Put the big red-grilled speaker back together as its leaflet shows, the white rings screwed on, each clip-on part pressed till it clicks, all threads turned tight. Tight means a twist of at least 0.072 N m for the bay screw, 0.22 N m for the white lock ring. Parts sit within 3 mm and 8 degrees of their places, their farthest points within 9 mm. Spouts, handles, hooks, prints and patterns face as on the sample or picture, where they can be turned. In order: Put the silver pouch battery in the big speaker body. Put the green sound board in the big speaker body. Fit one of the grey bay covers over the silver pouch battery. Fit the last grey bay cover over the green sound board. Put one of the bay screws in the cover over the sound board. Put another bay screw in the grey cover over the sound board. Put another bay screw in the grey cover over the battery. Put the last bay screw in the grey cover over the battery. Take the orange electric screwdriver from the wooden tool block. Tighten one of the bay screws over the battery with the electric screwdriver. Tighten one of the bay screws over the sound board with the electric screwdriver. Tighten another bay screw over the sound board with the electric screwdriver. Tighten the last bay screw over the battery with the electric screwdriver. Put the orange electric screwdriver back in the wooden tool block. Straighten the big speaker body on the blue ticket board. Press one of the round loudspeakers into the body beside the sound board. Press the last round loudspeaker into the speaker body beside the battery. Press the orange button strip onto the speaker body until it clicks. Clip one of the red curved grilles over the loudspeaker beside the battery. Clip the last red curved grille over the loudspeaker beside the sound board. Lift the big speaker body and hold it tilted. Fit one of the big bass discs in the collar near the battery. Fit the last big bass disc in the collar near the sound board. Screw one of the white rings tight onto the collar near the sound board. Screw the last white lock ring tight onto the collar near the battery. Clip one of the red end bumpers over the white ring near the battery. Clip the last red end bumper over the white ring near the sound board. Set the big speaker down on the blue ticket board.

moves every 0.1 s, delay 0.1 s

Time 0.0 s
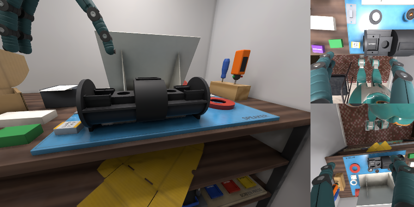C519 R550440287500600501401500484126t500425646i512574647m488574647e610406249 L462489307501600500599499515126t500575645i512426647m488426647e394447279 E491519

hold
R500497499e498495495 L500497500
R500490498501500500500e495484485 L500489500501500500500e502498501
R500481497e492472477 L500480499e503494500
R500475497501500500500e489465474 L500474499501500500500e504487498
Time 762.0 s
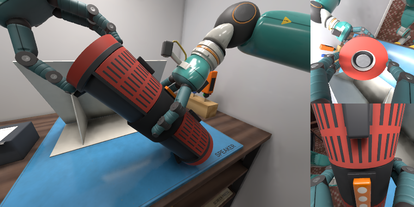C523 R501527307433573489484501599104t500439646i512560646m488560647e604504280 L473499304569571511450559437101t500562645i512444646m488444646e380461245 E491523

L510511499
hold
L510510499
hold
L508509498t500471501i500522501m500522501
L501502496t500490502i500507501m500507501
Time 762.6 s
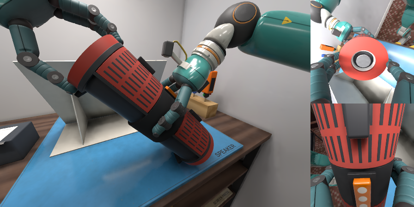C523 R501527307433573489484501599104t500439646i512560646m488560647e604504280 L474499305569571512450559437101t500562645i512444646m488444646e380461245 E491523

L494495494t500501500i500499500m500499500
L495494495t500502500i500498500m500498500
L497497497t500503500i500497500m500497500
L498499499t500504500i500497500m500497500
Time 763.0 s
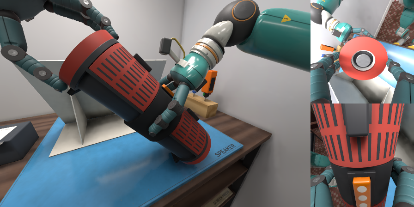C523 R499526307432573489483500599104t500439646i512560647m488560647e603504280 L472497303570571511450559436105t500564645i512442646m488442646e378460243 E491523

L498498500t500507500i500490500m500489500
L497497499t500504500i500491500
L496497499t500501500i500494500m500494500
L495495498
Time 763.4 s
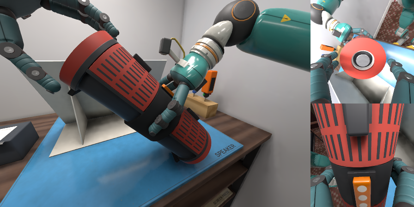C523 R499526307432573489484500599104t500439646i512560647m488560647e603504280 L470496303569571511450558436122t500571645i512432646m488431646e378460242 E491523

L493493498m500501500
L492491498i500501500
L491491499
L494494499
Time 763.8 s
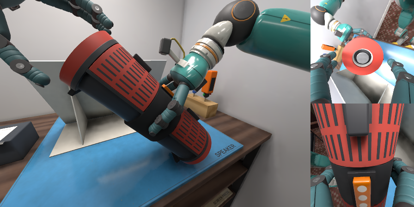C523 R499526307432573489484500599104t500439646i512560647m488560647e603504280 L467493302569571511450559436121t500570645i512432646m488432646e376459240 E491523

hold
hold
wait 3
L500501499
hold
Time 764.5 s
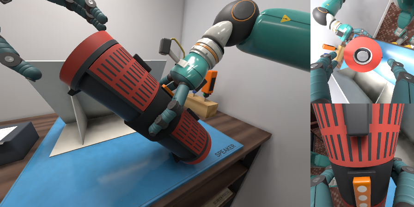C523 R499526307432573489484500599104t500439646i512560647m488560647e603504280 L466492302569571511450559436121t500570645i512432646m488432646e376459240 E491523

hold
hold
L496496499
L491491497500500501500
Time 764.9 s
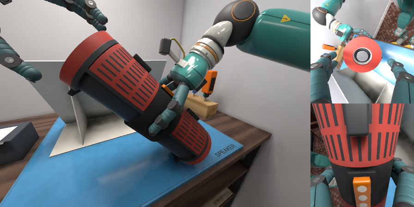C523 R499526307432573489484500599104t500439646i512560647m488560647e603504280 L466492302569571510450558436121t500570645i512432646m488432646e376458239 E491523

L483488493500500505500
R501496500 L475487487498500510500
R502492500 L467490477497500519500
R505486501500501500500 L462496469495500528500e499473485
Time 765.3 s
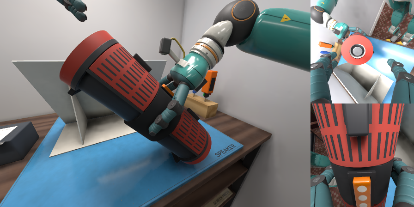C523 R499525307432573489484500599104t500439646i512560647m488560647e603504280 L455487296557582509441548435121t500570645i512432646m488432646e374452233 E491523

R511480503494506499500 L460498467495500532500e502474489
R517479504487513497500 L461499468495500531500e503480492
R520483503481521497500 L466499472495500527500
R521490502476526496500 L473500477496500522500
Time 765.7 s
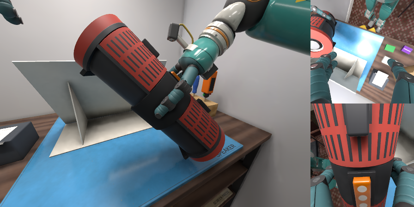C523 R506518308432572489503518598104t500439646i512560647m488560647e607499279 L437487282516599502427514433121t500570645i512432646m488432646e375443229 E491523

R522494502474528495500 L482501484497500515500
R522493502474528496500 L489500491498500509500
R522494501474528496500 L495500496499500505500
R521494501474527496500 L499500498
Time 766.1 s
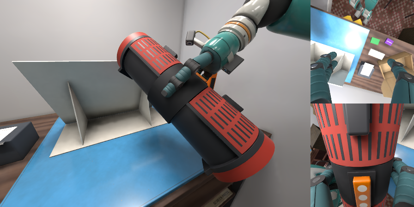C523 R515517309431572489543552574104t500440646i512561646m488561647e615496275 L431487278500600500426500432121t500570645i512432646m488432646e375442229 E491523

R521493502473527496500 L500500499
R520495502473527495500
R518495501474527495500
R515495501474527496500
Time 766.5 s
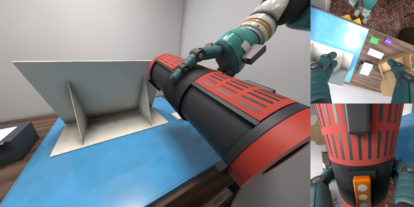C523 R524516310431571489567570524104t500440646i512561646m488561647e621491271 L431487277500600499426500432121t500570645i512432646m488432646e375442229 E491523

R512496500473527496500
R508497500473527495500
R504498499473527495500
R499498499473527496500
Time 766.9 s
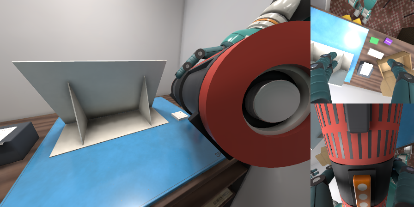C523 R527515310430570489569564466104t500440646i512561646m488561647e624487268 L431487277500600499426500432121t500570645i512432646m488432646e375442229 E491523

R494500498473527496500
R489501497473527496500
R483503496473527495500
R478505495474526493500
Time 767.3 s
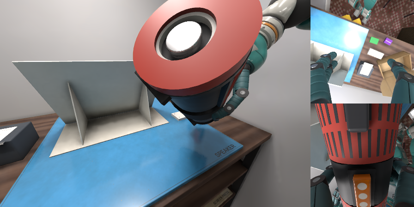C523 R522517309429570489548536420104t500440646i512561646m488561647e623486270 L431487277500600499426500432121t500570645i512432646m488432646e375442229 E491523

R470508492477525490500
R464511488482523485500
R459515483493512479500
R456518481504500474500
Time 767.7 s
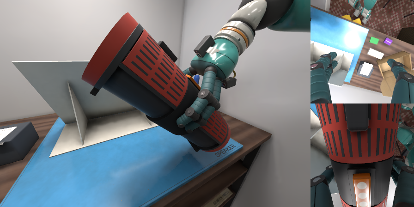C523 R507524304443581490525506403104t500439646i512561646m488560647e610483283 L431487277500600499426500432121t500570645i512432646m488432646e375442229 E491523

R455519480509493472500
R455519481510490471500
R459520482508490473500
R465521484506491477500
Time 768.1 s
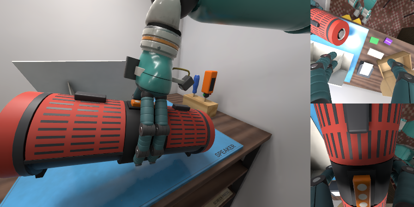C523 R488535295483598497539504408104t500439646i512561646m488560647e573479298 L431487277500600499426500432121t500570645i512432646m488432646e376442229 E491523

R478522489503494486500
R490522494502497494500
R498518499501499498500
R500511499
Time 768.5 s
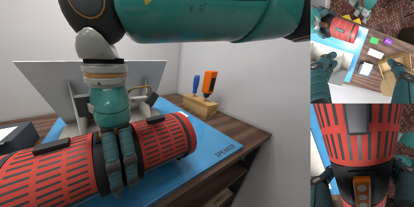C523 R482546293498600500545501411104t500439646i512561646m488560647e558482298 L431487277500600499426500432121t500570645i512432646m488432646e375442229 E491523

R500503499
R500499499
hold
hold
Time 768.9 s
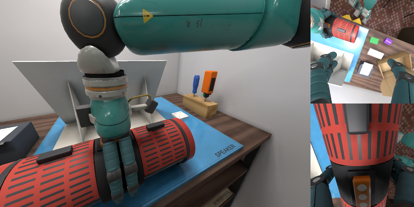C523 R482548292498600500545501411104t500439646i512561646m488560647e558483298 L431487277500600499426500432121t500570645i512432646m488432646e375442229 E491523

hold
R500498500
R500500500
R500501500
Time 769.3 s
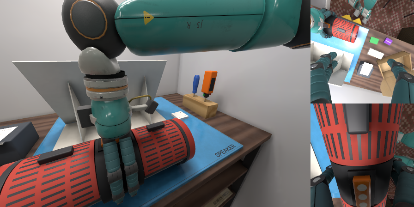C523 R482549293497600500545501411104t500439646i512560646m488560647e558483298 L431487277500600499426500432121t500570645i512432646m488432646e375442229 E491523

R500501500
R500502500
R500502499499501501500
R500501499
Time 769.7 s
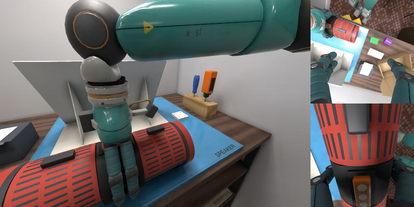C523 R482551293497600499545501410104t500439646i512560646m488560647e558484297 L431487277500600499426500432121t500570645i512432646m488432646e375442229 E491523

R500502500500500500500
R500504500
R500496500
hold
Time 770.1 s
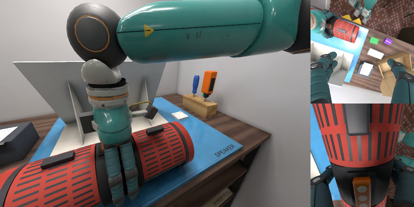C523 R482551293497600499544501410104t500439646i512560646m488560647e558485297 L431487277500600499426500432121t500570645i512432646m488432646e375442229 E491523

R500497500
hold
hold
hold
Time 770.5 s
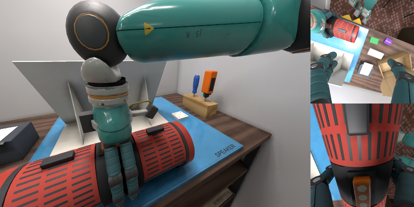C523 R482551293497600499544501410104t500439646i512560646m488560647e558485297 L431487277500600499426500432121t500570645i512432646m488432646e375442229 E491523

R500500500t500520501i500482501m500482501
Rt500502500i500498500m500498500
Rt500499500i500501500m500501500
Rt500498500i500502500m500502500
Rt500497501i500503501m500503501
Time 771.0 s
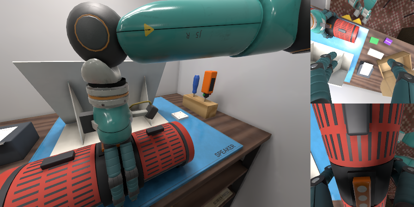C523 R482551293497600499544501410110t500436645i512563646m488563646e558485297 L431487277500600499426500432121t500570645i512432646m488432646e375442229 E491523

Rt500493500i500506500m500506500
Rt500490500i500511500m500510500
Ri500508500
Rt500495500
hold
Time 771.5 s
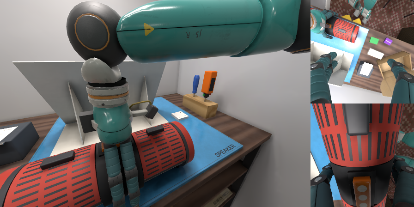C523 R482551293497600499544501410126t500426646i512574646m488574646e558485297 L431487277500600499426500432121t500570645i512432646m488432646e375442229 E491523

hold
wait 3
R500498500
R500494500
R500487500
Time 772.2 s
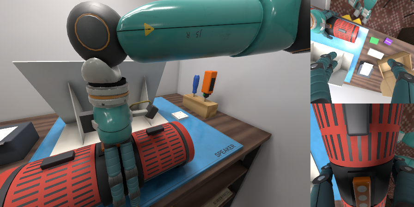C523 R482550293497600499544501410126t500425646i512574646m488574646e558484297 L431487277500600499426500432121t500570645i512432646m488432646e375442229 E491523

R500478500
R500472500
R500468500
R500466500
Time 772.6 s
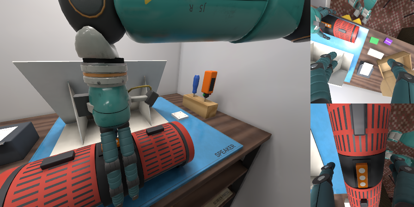C523 R482542293497600499544501410126t500425646i512574646m488574646e559480298 L431487277500600499426500432121t500570645i512432646m488432646e375442229 E491523

R500465500
R500466500
R500469500
R500475500
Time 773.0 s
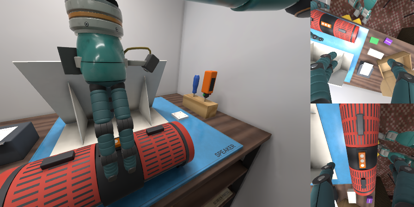C523 R482525292497600499544501410126t500425646i512574646m488574646e559469299 L431487277500600499426500432121t500570645i512432646m488432646e375442229 E491523

R500483500
R500490501
hold
hold
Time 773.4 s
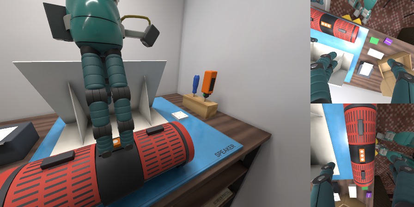C523 R482518293497600499544501410126t500425646i512574646m488574646e558467299 L431487277500600499426500432121t500570645i512432646m488432646e375442229 E491523

hold
hold
hold
hold
